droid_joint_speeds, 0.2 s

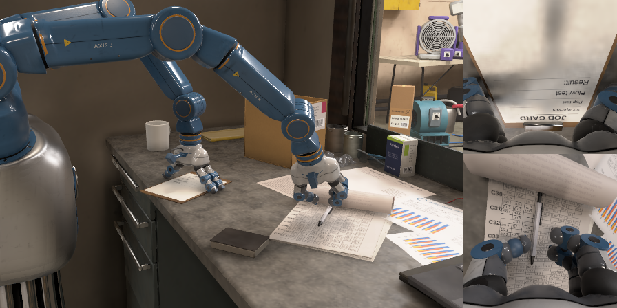R joints 0 76 -28 54 35 28 6, 708 -229 58, 44 12 -89, 71 -65 26, 22, tips 0 -23 108, 15 21 110, -15 21 110. L joints 11 68 14 89 -61 38 -12, 512 123 8, 1 -1 -100, -51 86 -1, 115, tips 0 92 100, 15 -88 106, -15 -88 106. Torso joints 251. Camera 66 -1131 464, 40 88 -27, 91 -41 1

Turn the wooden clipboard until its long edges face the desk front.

[0.00, 0.00, 0.00, -0.01, 0.00, 0.00, 0.00, 0.81, 0.000, 0.000, 0.000, 0.000, 0.000, 0.000, 0.000, 0.000, 0.000, -0.06, 0.01, -0.10, -0.02, 0.10, -0.06, 0.42, 0.00, 0.000, 0.000, 0.000, 0.000, 0.000, 0.000, 0.000, 0.000, 0.000, 0.000]
